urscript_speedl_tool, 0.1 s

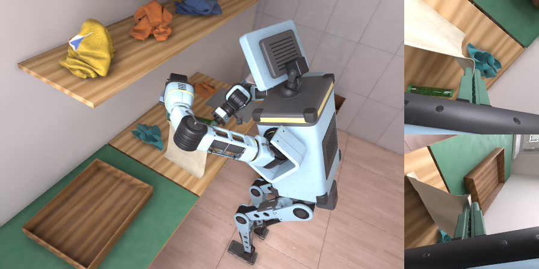R 112 869 909, -61 62 -50, -32 -77 -55, 2. L -71 865 1003, -17 98 10, -97 -19 17, 2. Base. Camera 1149, 7 69 72, 99 -10 0

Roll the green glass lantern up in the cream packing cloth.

speedl(in_tool([-0.004, -0.138, -0.004, 0.01, 0.03, 0.02]), a=5) # right
rq_move(255) # right
speedl(in_tool([-0.083, -0.055, 0.099, 0.00, -0.04, 0.09]), a=5) # left
rq_move(255) # left
set_base([0.000, 0.000, 0.00])
